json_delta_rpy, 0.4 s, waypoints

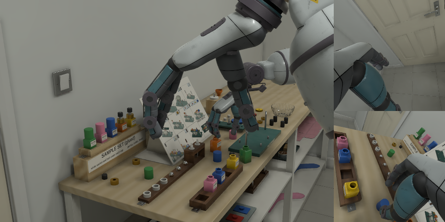R 561 -549 135, 0 1 -100, 95 30 0, 49, tips 21 24 153, 33 93 155, 9 93 155. L 699 397 518, 0 0 -100, -100 0 0, 119, tips 21 14 152, 30 -130 154, 6 -130 154. Base. Camera 731 994 733, 4 -95 -31, -100 -3 -3

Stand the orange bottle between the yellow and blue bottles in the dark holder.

{"right": {"position": {"x": 18.7, "y": -72.3, "z": -14.5}, "rotation": {"roll": -0.8, "pitch": -0.2, "yaw": -35.9}, "thumb": {"thumb_x": 0.1, "thumb_y": -0.5, "thumb_z": 0.7}, "index": {"index_x": 0.0, "index_y": 0.1, "index_z": 0.0}, "middle": {"middle_x": 0.0, "middle_y": 0.1, "middle_z": 0.0}}, "left": {"position": {"x": -0.2, "y": 0.0, "z": 0.3}, "rotation": {"roll": 0.1, "pitch": 0.0, "yaw": 0.0}}, "base": {"forward": 0.1, "left": 0.5, "turn_left": 0.0}}
